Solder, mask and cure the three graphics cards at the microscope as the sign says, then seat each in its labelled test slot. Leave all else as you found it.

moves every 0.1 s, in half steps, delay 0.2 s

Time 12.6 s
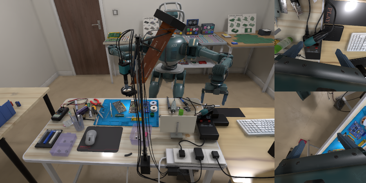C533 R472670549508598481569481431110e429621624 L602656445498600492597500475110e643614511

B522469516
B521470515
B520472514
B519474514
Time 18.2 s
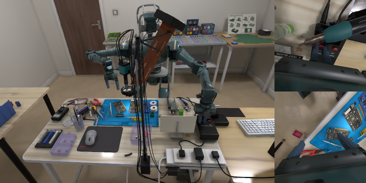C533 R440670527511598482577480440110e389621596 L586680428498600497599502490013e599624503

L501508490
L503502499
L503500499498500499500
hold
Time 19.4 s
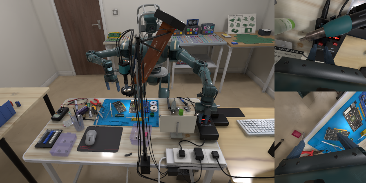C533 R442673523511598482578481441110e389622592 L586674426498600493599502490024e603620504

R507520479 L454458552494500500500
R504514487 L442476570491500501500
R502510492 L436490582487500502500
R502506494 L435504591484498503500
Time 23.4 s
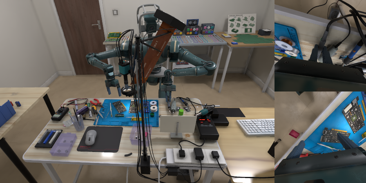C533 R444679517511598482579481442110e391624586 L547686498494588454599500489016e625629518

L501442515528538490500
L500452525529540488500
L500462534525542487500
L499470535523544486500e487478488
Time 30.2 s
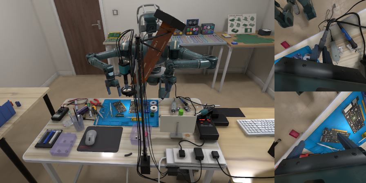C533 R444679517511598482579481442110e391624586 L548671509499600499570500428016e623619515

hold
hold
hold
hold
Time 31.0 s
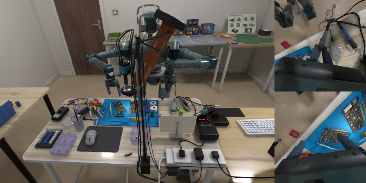C533 R444679517511598482579481442110e391624586 L548671509499600499570500428016e623619515

hold
hold
hold
hold
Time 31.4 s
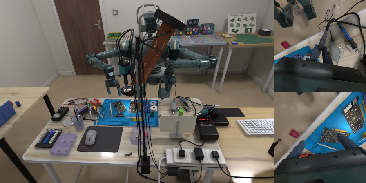C533 R444679517511598482579481442110e391624586 L548671509499600499570500428016e623619515

hold
hold
hold
hold
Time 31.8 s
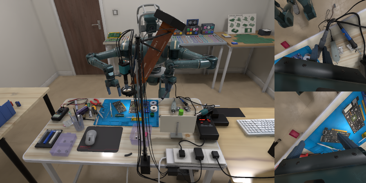C533 R444679517511598482579481442110e391624586 L548671509499600499570500428016e623619515

hold
hold
hold
hold
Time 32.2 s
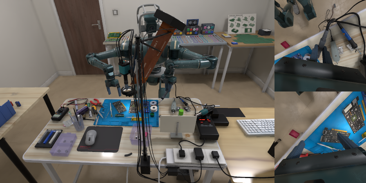C533 R444679517511598482579481442110e391624586 L548671509499600499570500428016e623619515

hold
hold
hold
hold
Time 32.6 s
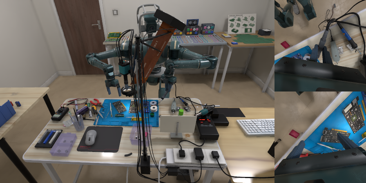C533 R444679517511598482579481442110e391624586 L548671509499600499570500428016e623619515

hold
hold
hold
hold
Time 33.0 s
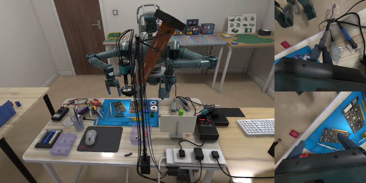C533 R444679517511598482579481442110e391624586 L548671509499600499570500428016e623619515

hold
hold
hold
hold
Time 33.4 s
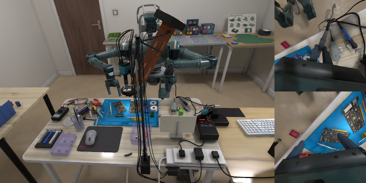C533 R444679517511598482579481442110e391624586 L548671509499600499570500428016e623619515

hold
hold
hold
hold
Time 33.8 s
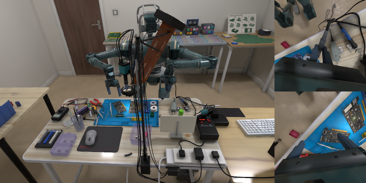C533 R444679517511598482579481442110e391624586 L548671509499600499570500428016e623619515

hold
hold
hold
hold
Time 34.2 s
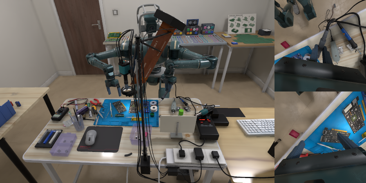C533 R444679517511598482579481442110e391624586 L548671509499600499570500428016e623619515

hold
hold
hold
hold
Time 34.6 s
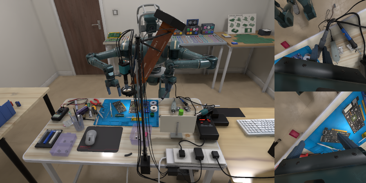C533 R444679517511598482579481442110e391624586 L548671509499600499570500428016e623619515

hold
hold
hold
hold
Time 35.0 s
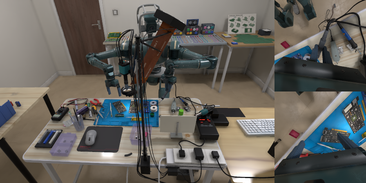C533 R444679517511598482579481442110e391624586 L548671509499600499570500428016e623619515

hold
hold
hold
hold
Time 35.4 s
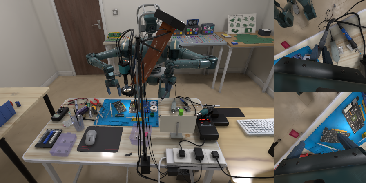C533 R444679517511598482579481442110e391624586 L548671509499600499570500428016e623619515

hold
hold
hold
hold
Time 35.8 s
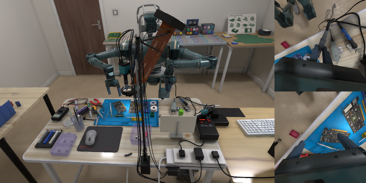C533 R444679517511598482579481442110e391624586 L548671509499600499570500428016e623619515

hold
hold
hold
hold
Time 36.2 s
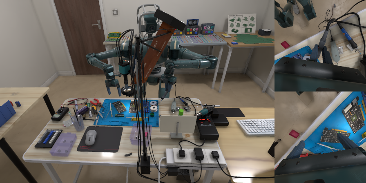C533 R444679517511598482579481442110e391624586 L548671509499600499570500428016e623619515

hold
hold
hold
hold
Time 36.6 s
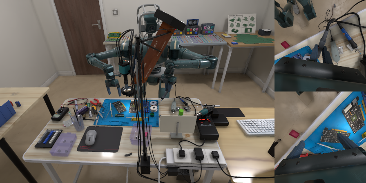C533 R444679517511598482579481442110e391624586 L548671509499600499570500428016e623619515

hold
hold
hold
hold
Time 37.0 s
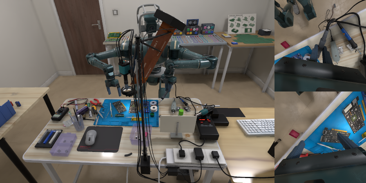C533 R444679517511598482579481442110e391624586 L548671509499600499570500428016e623619515

hold
hold
hold
hold
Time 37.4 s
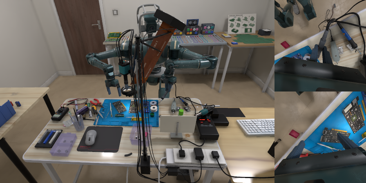C533 R444679517511598482579481442110e391624586 L548671509499600499570500428016e623619515

hold
hold
hold
hold
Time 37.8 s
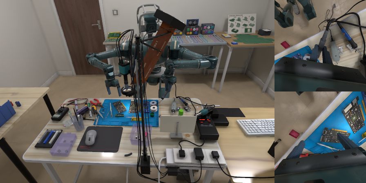C533 R444679517511598482579481442110e391624586 L548671509499600499570500428016e623619515

hold
hold
hold
hold
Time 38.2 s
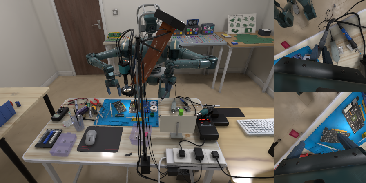C533 R444679517511598482579481442110e391624586 L548671509499600499570500428016e623619515

hold
hold
hold
hold
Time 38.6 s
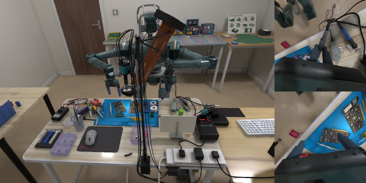C533 R444679517511598482579481442110e391624586 L548671509499600499570500428016e623619515

hold
hold
L495504494
L489508488
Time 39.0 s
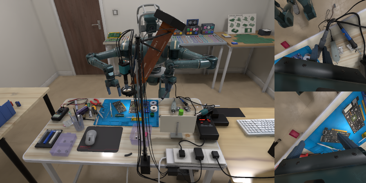C533 R444679517511598482579481442110e391624586 L548671509499600499570500428016e623619515

L488510486
L488508486
L490504491
hold
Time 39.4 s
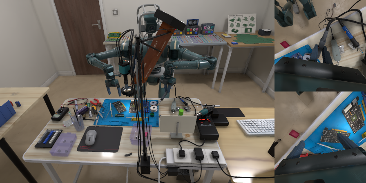C533 R443679517511598482579481442110e391624586 L545672507499600499570500428016e621620514

L498500499499500502500
L500500500
hold
hold
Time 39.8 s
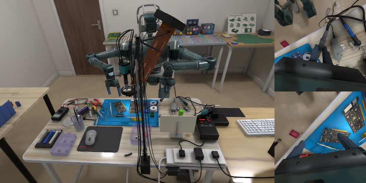C533 R444679517511598482579481442110e391624586 L544673506498600499570500428016e620620513

hold
L503496503
L506492506
L508482507500502500500
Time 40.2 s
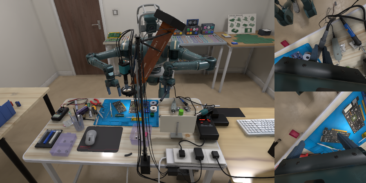C533 R444679517511598482579481442110e391624586 L544673506498600499570501428016e621620514

L506472506498506499500
L496472499494516498500
L484478491490526497500
L473488481486538498500
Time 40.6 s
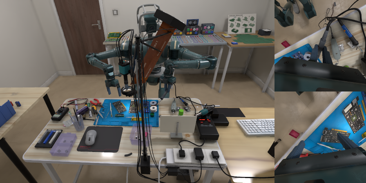C533 R444679517511598482579481442110e391624586 L546668507498600497567499426016e621618514

L466498475484546499500
L463502471482548498500e472494483
L461502471482548498500e472494483
L460502473482548498500e477494486
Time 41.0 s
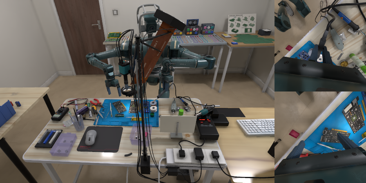C533 R444679517511598482579481442110e391624586 L540666503497599487542489410016e615617510

L462504473482548498500e476500488
L460500473482548498500e480500490
L460500473482548498500
L460502473482548498500
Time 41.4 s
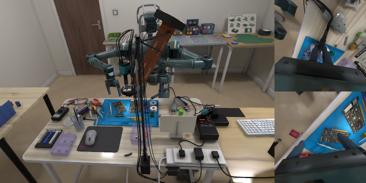C533 R444679517511598482579481442110e391625586 L531667497492596475507475403016e610617507

L460502475482548498500
L459502477482546498500
L462506482484540497500
L463512492490530499500
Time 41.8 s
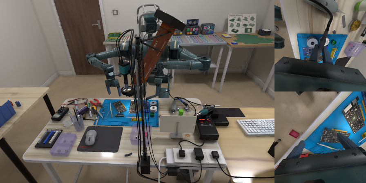C533 R444679517511598482579481442110e391624586 L522667491482592466472462412016e606617506

L465518504494518500500
L469522511496508501500
L472524514
L479520512
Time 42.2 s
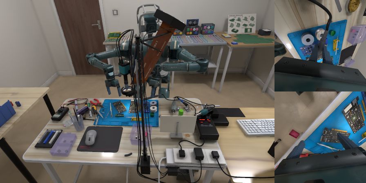C533 R444679517511598482579481442110e391624586 L514670490477590463455457422016e601620504

L487512508
hold
hold
L500500500500502500500
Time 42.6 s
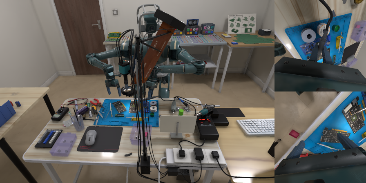C533 R444679517511598482579481442110e391624586 L510674492476590463455456422016e597621502

hold
hold
L499504502
L501508504
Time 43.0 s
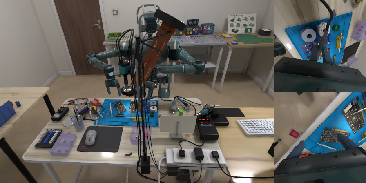C533 R444679517511598482579481442110e391625586 L510674492476590463455456422016e597621503

L501512504499500497500
L499512502
L499510502
L502510501
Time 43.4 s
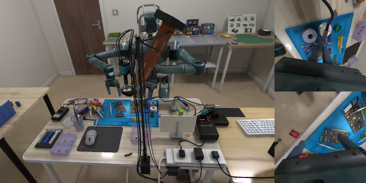C533 R444679517511598482579481442110e391624586 L510676493477590463454456423016e597622502

hold
hold
hold
L502502501
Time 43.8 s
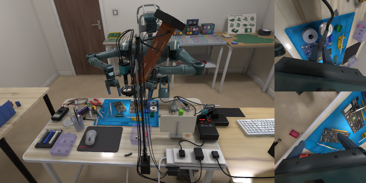C533 R444679517511598482579481442110e391624586 L510677493476590463455455422016e597623503

L500500500
L499498497
hold
L497502495
L497504495
L499506497
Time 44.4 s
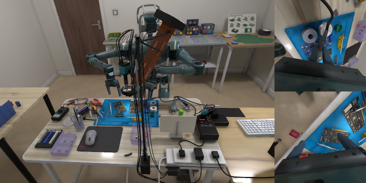C533 R444679517511598482579481442110e391625586 L509677493477590463454456423016e597623502

L501506498
L503506499
hold
hold
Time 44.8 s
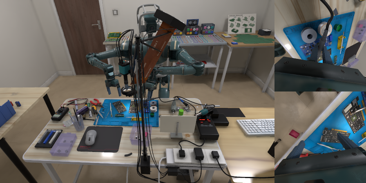C533 R444679517511598482579481442110e391624586 L509677492476590463455456422016e597623502

hold
L500500500
L500498500
L499496497
L499498496
